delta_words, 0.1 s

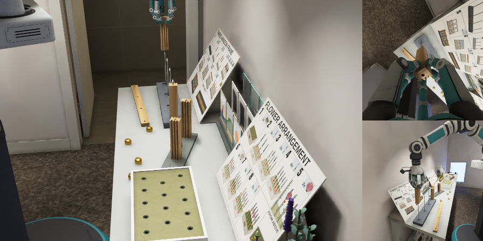R -85 455 1872, 1 100 -4, 13 -4 -99, 28, tips 0 -19 147, 22 -6 150, 13 20 149, -13 20 149, -22 -6 150. Base. Camera 784, -1 45 89, 100 2 0

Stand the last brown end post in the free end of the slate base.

R down 5 close 15t500513493i495500499m497491497r502491496l506500498
